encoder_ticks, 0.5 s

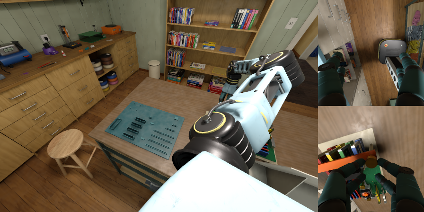R joints 49 112 -96 57 -54 67 -149, 85 -765 156, -9 1 -100, -10 -100 0, 23, tips 19 -19 131, 19 20 131, -19 17 131, -19 -19 131. L joints 98 104 -96 139 -90 93 -55, 299 357 230, 0 0 -100, 0 -100 0, 112, tips 19 66 131, 19 -66 131, -19 -66 131, -19 66 131. Torso joints 756. Base. Head -55 44. Camera 98 -69 660, 41 -59 -70, -82 -57 0
2602,3326,954,2695,1432,2806,358,23,19,-19,131,19,20,131,-19,17,131,-19,-19,131,3168,3228,953,3627,1025,3103,1424,112,19,66,131,19,-66,131,-19,-66,131,-19,66,131,756,0,0,2048,1423,2549

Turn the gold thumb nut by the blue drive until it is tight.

2586,3322,959,2690,1472,2827,746,4,19,-7,127,19,1,124,-19,-1,124,-19,-1,124,3168,3229,952,3627,1023,3101,1423,112,19,66,131,19,-66,131,-19,-66,131,-19,66,131,756,0,0,2048,1424,2549
